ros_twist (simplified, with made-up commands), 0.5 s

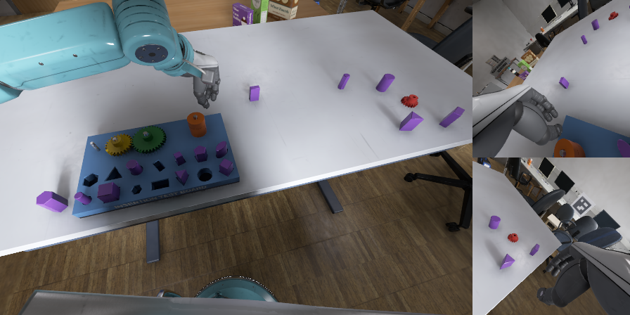R 487 -464 163, 0 0 -100, 50 -87 0, 35, tips 15 22 124, 21 72 126, 4 72 125. L 554 88 109, 0 -1 -100, -95 30 0, 15, tips 16 -33 123, 21 -62 124, 4 -65 125. Camera 182 4 428, 55 3 -83, 5 -100 0

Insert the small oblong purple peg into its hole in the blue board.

right_twist: {linear: {x: 0.000, y: 0.000, z: 0.000}, angular: {x: 0.00, y: 0.00, z: 0.00}}
right_gripper: {position: 0.035}
right_thumb: {thumb_x: 0.000, thumb_y: 0.000, thumb_z: 0.000}
right_index: {index_x: 0.000, index_y: 0.000, index_z: 0.000}
right_middle: {middle_x: 0.000, middle_y: 0.000, middle_z: 0.000}
left_twist: {linear: {x: 0.162, y: -0.139, z: -0.013}, angular: {x: 0.00, y: 0.00, z: 0.70}}
left_gripper: {position: 0.022}
left_thumb: {thumb_x: -0.001, thumb_y: 0.011, thumb_z: 0.003}
left_index: {index_x: 0.000, index_y: -0.006, index_z: 0.001}
left_middle: {middle_x: 0.000, middle_y: 0.000, middle_z: 0.000}
